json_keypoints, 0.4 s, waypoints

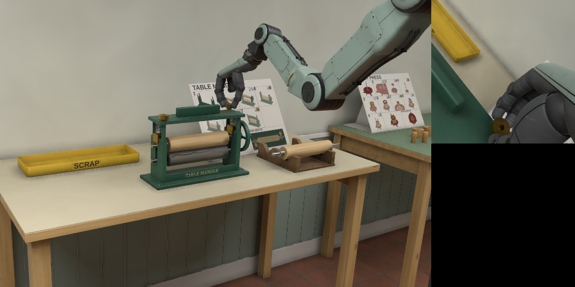R 517 -581 235, -1 0 -100, 86 -50 -1, 19, tips 20 37 147, 32 75 149, 8 75 150, -13 50 69. Base. Camera 363 1103 558, 11 -96 -27, -99 -13 5
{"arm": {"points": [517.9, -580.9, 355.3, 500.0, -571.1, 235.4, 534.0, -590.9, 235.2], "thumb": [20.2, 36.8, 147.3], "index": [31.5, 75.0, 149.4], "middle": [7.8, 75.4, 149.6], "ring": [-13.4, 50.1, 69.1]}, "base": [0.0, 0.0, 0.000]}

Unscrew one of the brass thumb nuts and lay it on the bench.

{"arm": {"points": [517.2, -580.9, 372.5, 505.6, -574.5, 252.6, 527.6, -587.2, 252.5], "thumb": [20.9, 49.3, 143.8], "index": [29.8, 66.1, 146.6], "middle": [7.2, 66.9, 146.3], "ring": [-13.5, 52.3, 67.6]}, "base": [-0.1, 0.0, 0.000]}
